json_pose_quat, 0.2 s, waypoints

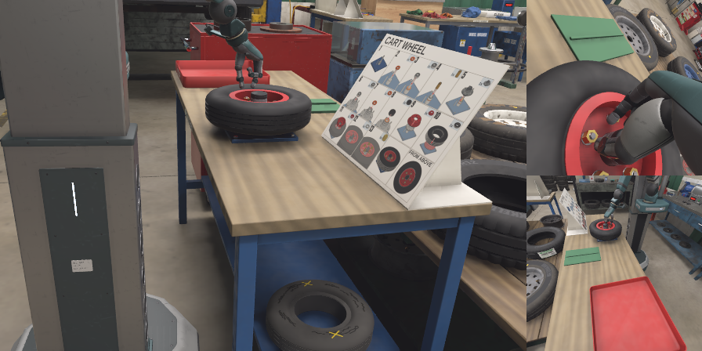R 276 -438 941, -5 6 -100, 44 -89 -7, 13, tips 15 27 124, 15 66 126, 6 44 74. Base. Camera -1189 -235 1261, 91 -16 -39, -16 -99 5
{"arm": {"position": [0.276, -0.438, 0.941], "rotation": [0.034, -0.973, -0.227, 0.018], "gripper": 0.013, "thumb": [0.015, 0.027, 0.124], "index": [0.015, 0.066, 0.126], "middle": [0.006, 0.044, 0.074]}, "base": [0.000, 0.000, 0.000]}

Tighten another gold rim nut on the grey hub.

{"arm": {"position": [0.276, -0.438, 0.939], "rotation": [0.034, -0.973, -0.226, 0.019], "gripper": 0.012, "thumb": [0.016, 0.028, 0.124], "middle": [0.006, 0.043, 0.075]}}
